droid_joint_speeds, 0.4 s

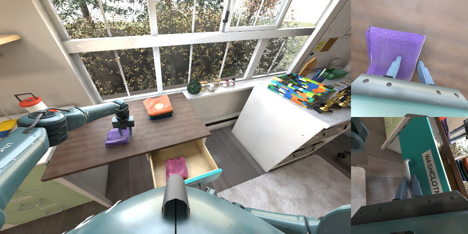R joints 13 45 -85 88 -131 -18 -88, 281 -86 683, 45 78 -45, 53 17 83, 12. L joints 74 27 -103 46 -93 71 37, 575 309 806, -5 14 -99, 24 -96 -14, 44. Torso joints 445. Base. Head 0 43. Camera 112 0 1378, 73 0 -68, 0 -100 0

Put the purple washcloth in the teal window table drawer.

[0.00, 0.00, 0.00, 0.00, 0.00, 0.00, 0.00, 1.00, -0.04, -0.02, 0.00, -0.07, 0.00, -0.03, -0.04, 0.70, 0.000, 0.000, 0.000, 0.000, 0.00, 0.00]
